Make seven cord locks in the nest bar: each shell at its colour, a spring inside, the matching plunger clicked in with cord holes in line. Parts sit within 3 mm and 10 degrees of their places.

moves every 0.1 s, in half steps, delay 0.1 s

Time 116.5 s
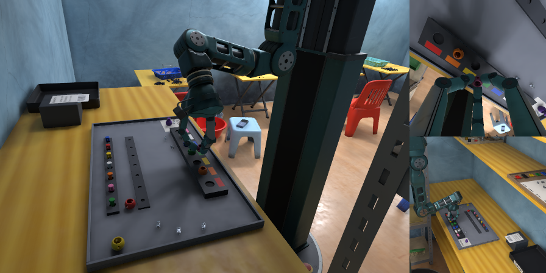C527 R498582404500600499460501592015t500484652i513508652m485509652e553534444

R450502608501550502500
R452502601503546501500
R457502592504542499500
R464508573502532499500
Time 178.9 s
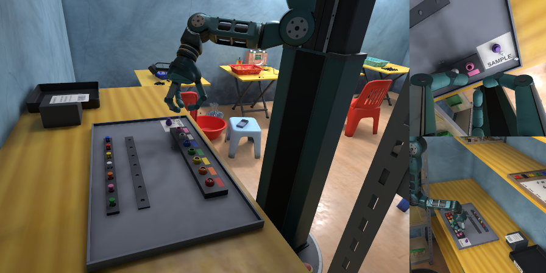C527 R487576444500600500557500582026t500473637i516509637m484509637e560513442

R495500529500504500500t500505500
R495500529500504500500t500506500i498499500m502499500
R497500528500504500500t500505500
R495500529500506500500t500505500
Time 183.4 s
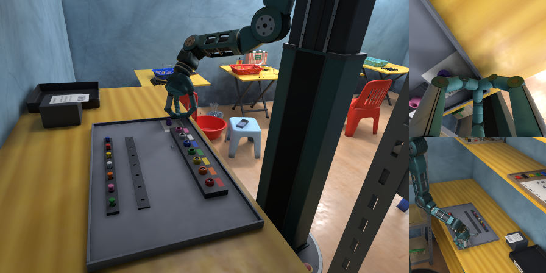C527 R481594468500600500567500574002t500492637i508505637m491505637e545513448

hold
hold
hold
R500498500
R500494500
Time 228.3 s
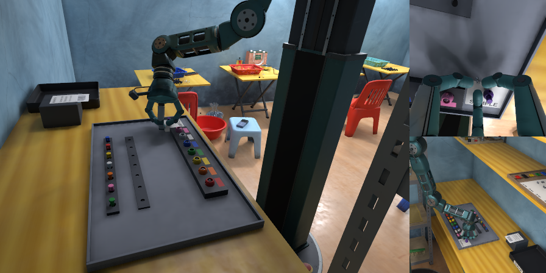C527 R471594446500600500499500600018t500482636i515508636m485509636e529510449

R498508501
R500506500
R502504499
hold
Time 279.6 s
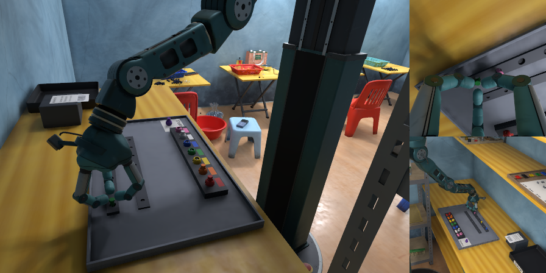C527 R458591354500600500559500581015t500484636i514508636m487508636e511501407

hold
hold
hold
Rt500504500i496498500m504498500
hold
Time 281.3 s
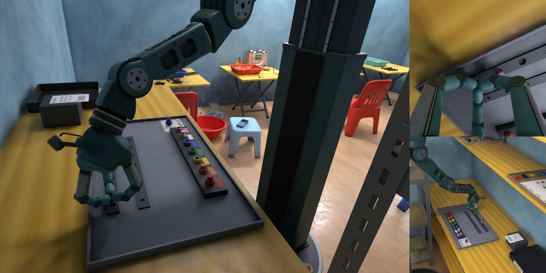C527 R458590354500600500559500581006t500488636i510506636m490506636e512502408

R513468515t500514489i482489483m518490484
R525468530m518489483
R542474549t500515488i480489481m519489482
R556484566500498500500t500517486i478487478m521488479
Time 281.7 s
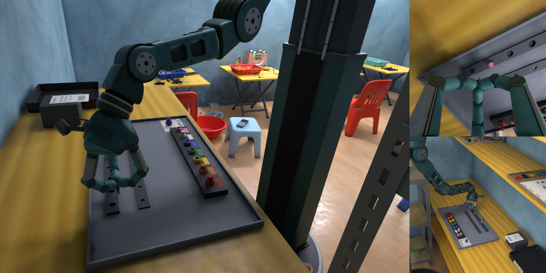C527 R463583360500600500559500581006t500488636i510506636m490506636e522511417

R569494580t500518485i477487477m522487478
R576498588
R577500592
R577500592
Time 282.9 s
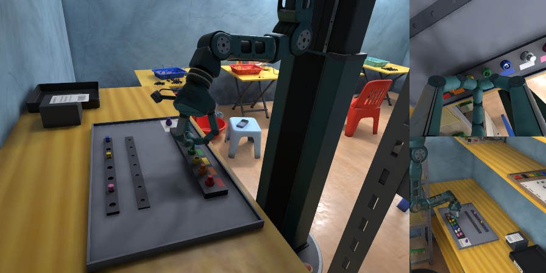C527 R496582399500600500557500582006t500489637i510506637m490506636e562521450

hold
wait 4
R499500504
R498502511
R498504518499502503500
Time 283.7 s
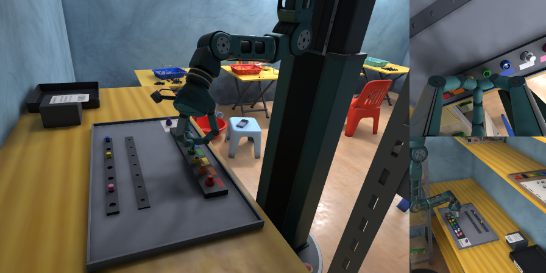C527 R496582400500600500557500582006t500489637i510506637m490506636e562521450

R497504522499504504500
R496506520
R496508514499502503500
R498508507
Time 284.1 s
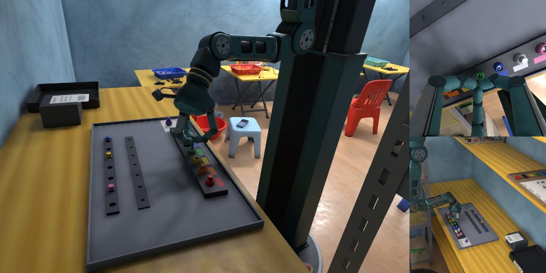C527 R495583404498600500559502581006t500489637i510506637m490506636e565520451

R501508502
R500508500
R500506500
R500506500
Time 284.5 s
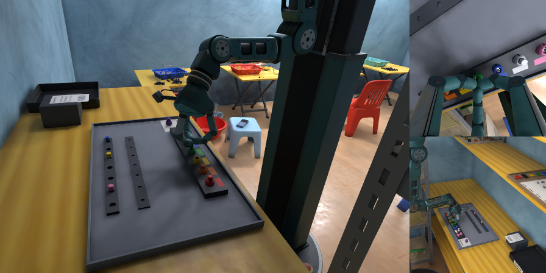C527 R495585405497600499559502581006t500489637i510506637m490506636e565520451

R500508500
R500508500
R500506500
hold
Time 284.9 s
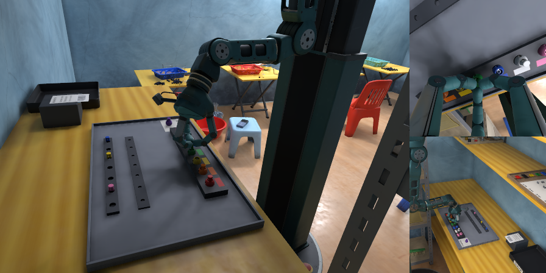C527 R495587405497600499559502581006t500489637i510506637m490506636e565520451

hold
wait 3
R500502500
R500504500
R500506500
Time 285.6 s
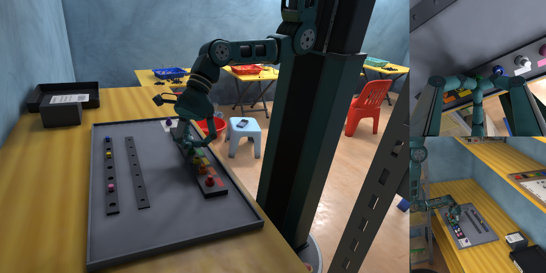C527 R495587405497600499559502581006t500489637i510506637m490506636e565520451

R500506500
R503512501t500518483m522487479
R505516503
R506520504
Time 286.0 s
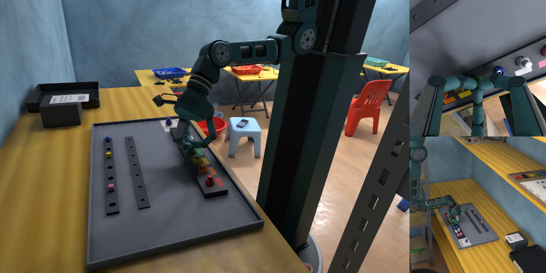C527 R495587405496600499559503580006t500488636i510506636m490506636e565520451

R506524504
R508526504t500517485m522487478
R508524504
R508524504
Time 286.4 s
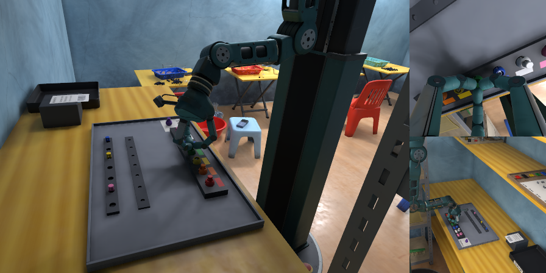C527 R495588405496600498559504580006t500488636i510506636m490506635e565520451

hold
R505518503
R503510501
R502504499
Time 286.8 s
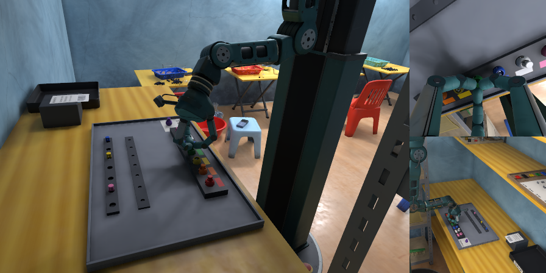C527 R495588405496600499559503581006t500488636i510506636m490506635e565520451

R500500500
R500498500
R500498500
hold
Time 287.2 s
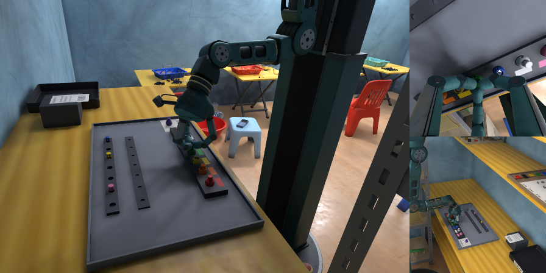C527 R495588405497600499559502581006t500488636i510506636m490506636e565520451

hold
R500500500500504500500t500516487i479488479m521488480
R500500500500508500500t500514489i481489482m519489483
R500500500500510500500t500513490i483490484m517490485
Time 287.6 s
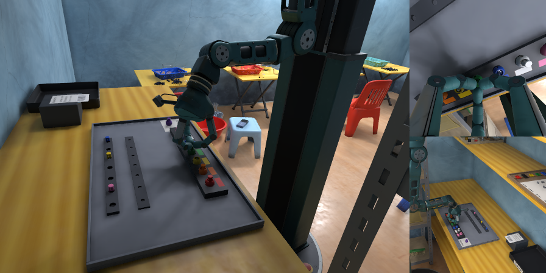C527 R495588405497600499562502579006t500488636i510506636m490506636e565520451

R500500500500510500500t500510493i487492489m513493490
Rt500503498i495497497m505497497
Rt500499500i501500500m499500500
Rt500498500
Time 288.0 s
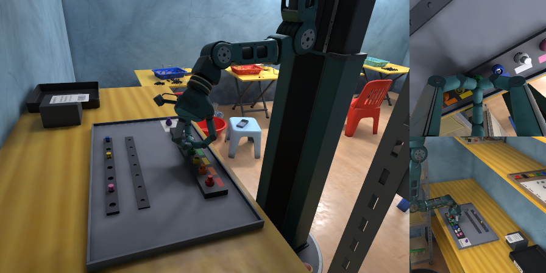C527 R495588405497600499565502576006t500488636i510506637m490506636e565520451

Rt500497500i502501500m498501500
Rt500497500i503502500m497502500
hold
hold
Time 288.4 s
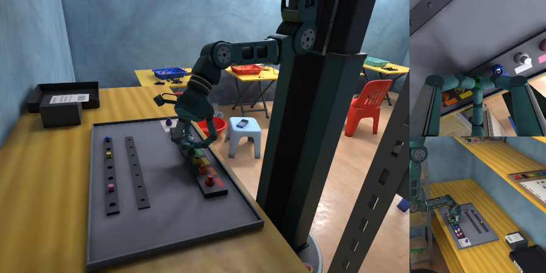C527 R495588405497600499565502576012t500485636i512507637m488507636e565520451

R500498500t500498500i503501500m497501500
R498494501t500497500i503502500m497502500
R496490499
R482488498500502500500t500499500
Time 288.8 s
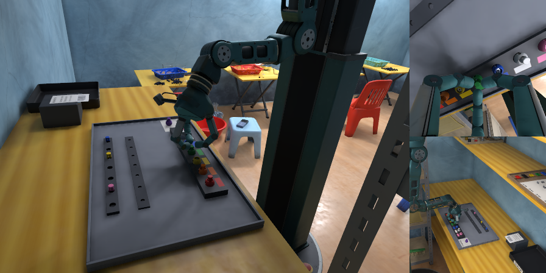C527 R495586405497600499565502576018t500482636i515509637m485509636e565520451

R462488494499506498500
R431492489501508497500
R404498486502510499500
R385500486502514499500
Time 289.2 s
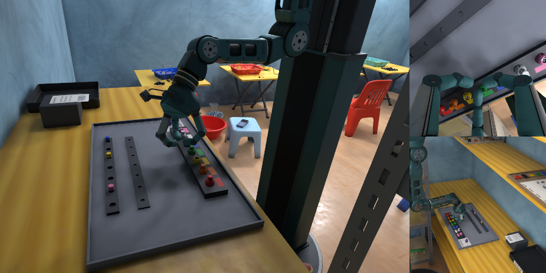C527 R481585402498600500569501572019t500482636i516509637m484509636e553521444

R379500484499514498500
R376500483499514498500
R380500483500514500500
R398508486500512500500
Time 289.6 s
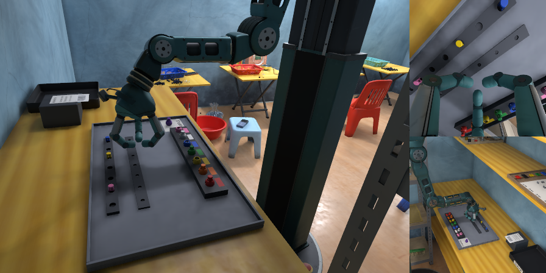C527 R455585399500600500577500564019t500482636i516509637m484509636e529518435

R420516489500508500500
R451516493500506500500
R476510498
R494506500
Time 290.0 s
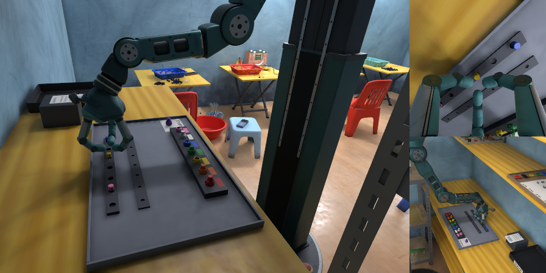C527 R443588397501600500579499561019t500482636i516509637m484509636e516512430

hold
hold
hold
hold
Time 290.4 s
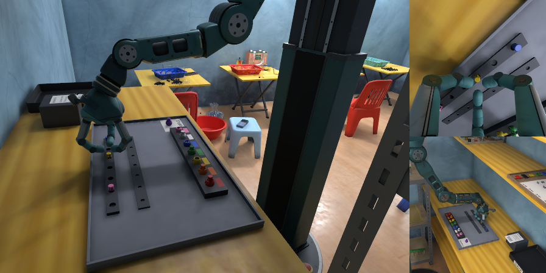C527 R443588397500600500579500561019t500482636i516509637m484509636e516512430

hold
hold
R498500501t500501500i499499500m501500500
R496502501i498499499
R496510501i499499500
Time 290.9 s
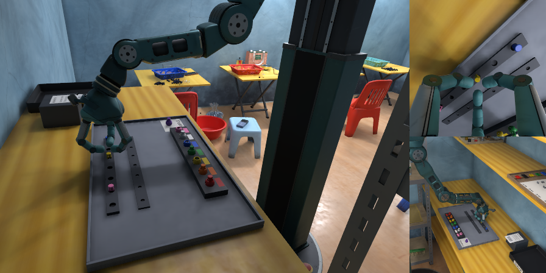C527 R442588397500600500579500561018t500483636i515509636m485509636e515512430

R498516501t500501499i499499499
R498514501m501499500
R499510498
hold
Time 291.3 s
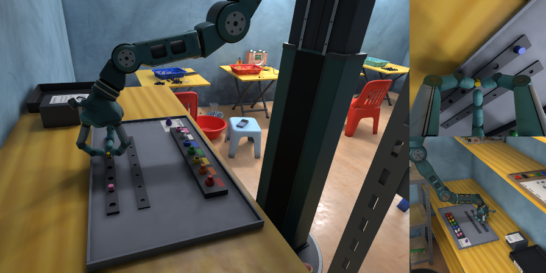C527 R442591397501600500580500561016t500484636i514508636m486508636e514511430

hold
hold
Rt500504501i497498501m504498501
hold
Rt500504501i496498501m504498500
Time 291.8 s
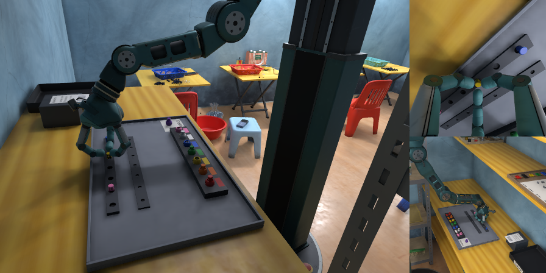C527 R442591397500600500579500561012t500486636i513507636m487507637e514511430

Rt500504500i496498500m505497499
Rt500504500i495497500m505497500
Rt500505500i498499500
Rt500501499i498499498m501499498
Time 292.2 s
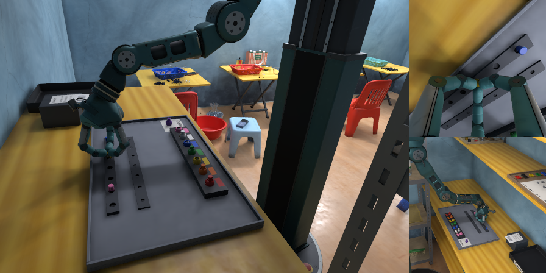C527 R442591397500600500579500561006t500489637i510506638m491505638e514511430

Rt500500498
hold
hold
hold
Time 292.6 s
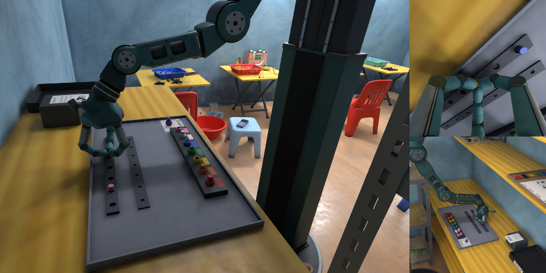C527 R442591397500600500579500561006t500489636i510506637m490506637e514511430

hold
R500498500t500505497i493496495m507496495
R500494500t500511492i485491487m515492487
R500484500t500517486i478487478m522487478
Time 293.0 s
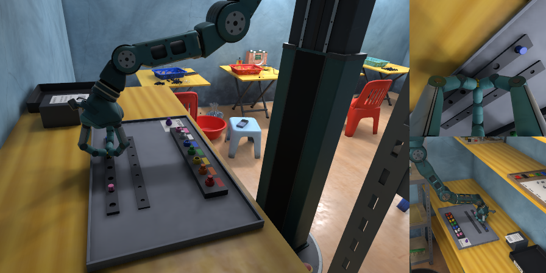C527 R442591397500600500579500561006t500489636i510506637m490506637e514511430

R503476501500498500500t500518485i477487476m523487476
R513470500500490500500
R525468500500480500500
R542472501500466500500
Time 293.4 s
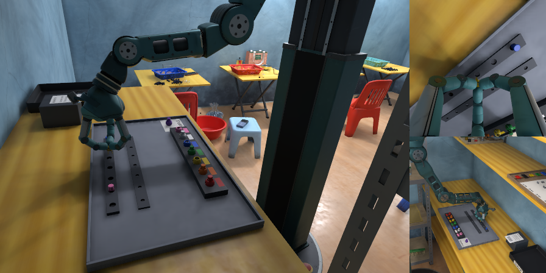C527 R445585397500600500575500566006t500489637i510506637m490506636e518514431

R561480500500452500500
R578490501500436500500
R590496499500426500500
R597500499499422498500
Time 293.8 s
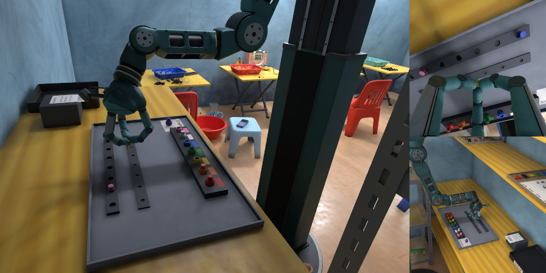C527 R461582397499600500539500592006t500489637i510506637m490506636e530518436

R601502498499418498500
R601502500499418498500
R599502500501420497500
R591502501501426497500
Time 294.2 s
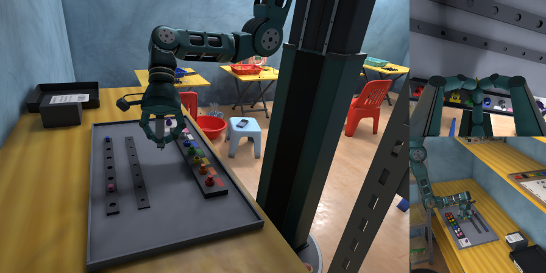C527 R482582397499600500480500598006t500489637i510506637m490506636e540520439

R582502500501432497500
R563500500501448497500
R544500500499464498500
R525502500499478498500
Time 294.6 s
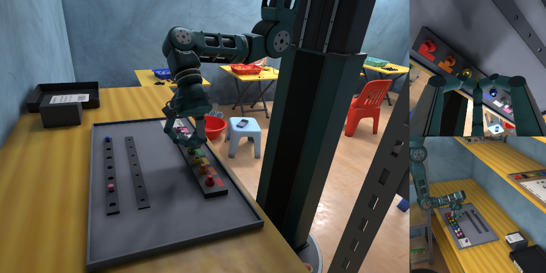C527 R496582397499600500443500582006t500489637i510506637m490506636e546521441

R511502501501490497500
R504500501
hold
hold
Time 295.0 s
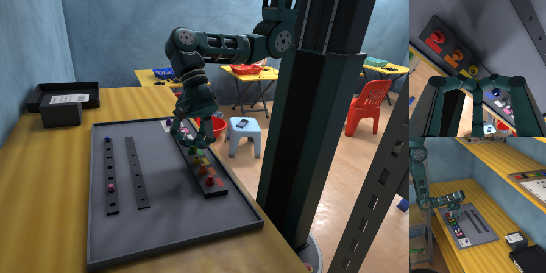C527 R498582397500600500439500579006t500489637i510506637m490506636e546521441

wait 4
R501502496500498500500
R501502491500496500500
R504502486498492501500
R505504484498490501500
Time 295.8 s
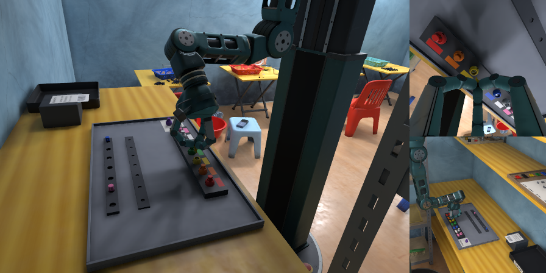C527 R498582396500600500437500578006t500489637i510506637m490506636e545521440

R506506485500492500500
R503508491500494500500
R503508495
R502506499
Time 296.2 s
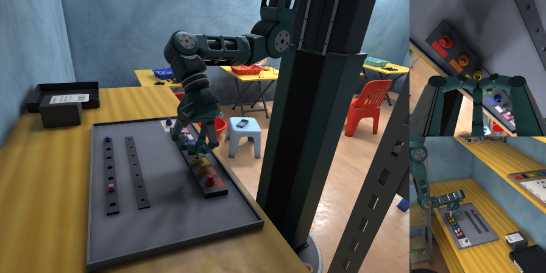C527 R499584393500600500433500574006t500489637i510506637m490506636e544521439

R500506500
R501508502
R500508500
R500508500
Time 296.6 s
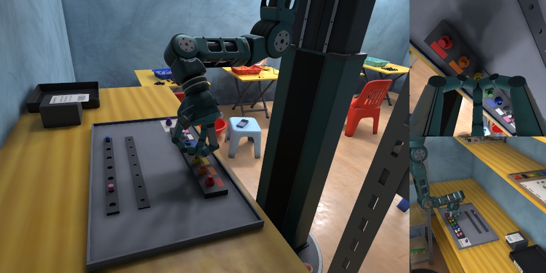C527 R499585394500600500433500574006t500489637i510506637m490506636e544521439

R500508500
R500506500
hold
hold
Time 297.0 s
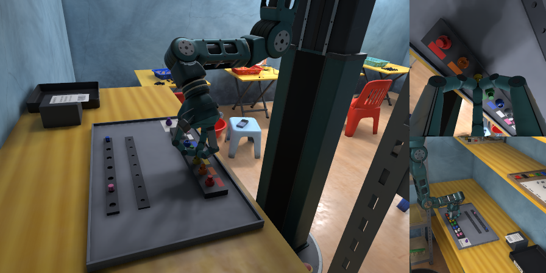C527 R499587393500600500433500574006t500489637i510506637m490506636e544521439

hold
hold
hold
R500502500
R500504500
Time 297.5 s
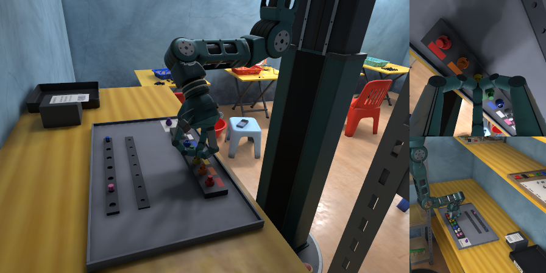C527 R499587393500600500433500574006t500489637i510506637m490506636e544521439

R500506500
R501508502
R501510502
R503516503
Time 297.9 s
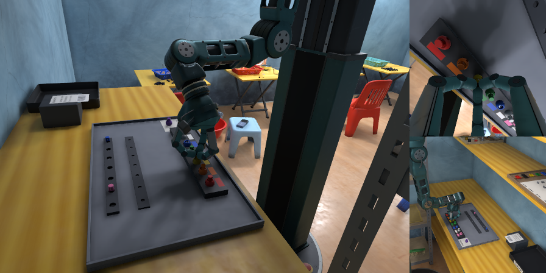C527 R499588393500600499433500574006t500489636i510506637m490506636e544521439

R503520503
R503522503
R504522505
R504524505
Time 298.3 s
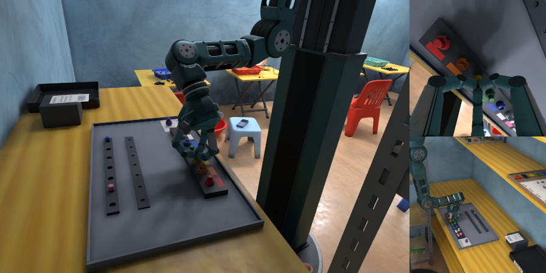C527 R499588394499600499433501574006t500489636i510506636m490506636e544521439

hold
hold
R503518503
R503510501
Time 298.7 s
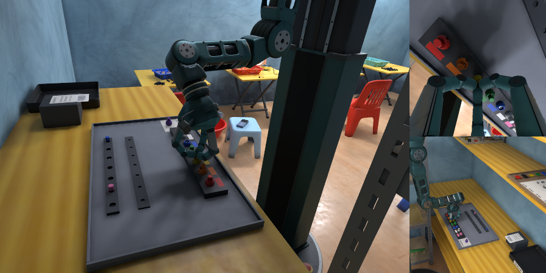C527 R499588394499600498433501574006t500489635i510506636m490506636e544521439

R502506499
R500500500
R500498500
hold
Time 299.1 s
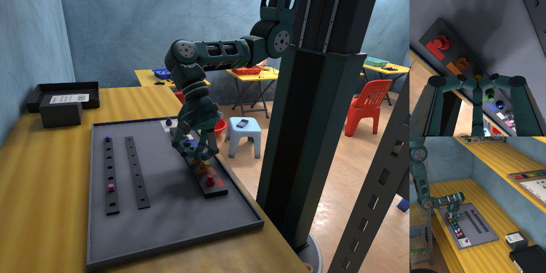C527 R499588394500600500433500574006t500489636i510506637m490506636e544521439

hold
hold
Rt500510493i487492490m513492490
Rt500500499i499500500m501500500
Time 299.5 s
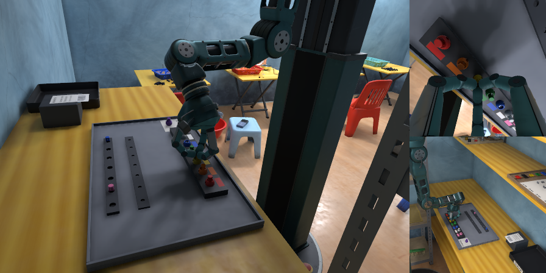C527 R499588394500600500433500574006t500489636i510506637m490506636e544521439

Rt500499500i501500500m499500500
Rt500498500i502501500m498501500
Rt500497500i503501500m497501500
Rt500496500i503502500m497502500
